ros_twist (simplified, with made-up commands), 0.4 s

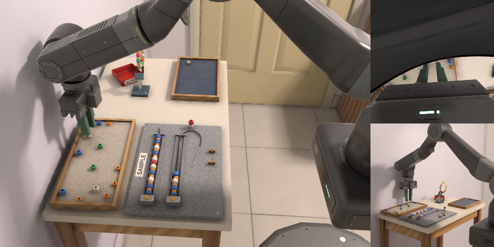R 732 -80 41, -1 0 -100, -15 -99 0, 20. Base. Camera 443 575 637, 6 -75 -66, -100 -7 0

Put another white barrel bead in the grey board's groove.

twist: {linear: {x: 0.012, y: -0.002, z: -0.022}, angular: {x: 0.00, y: 0.00, z: 0.00}}
gripper: {position: 0.020}
cmd_vel: {linear: {x: 0.000, y: 0.000}, angular: {z: 0.000}}
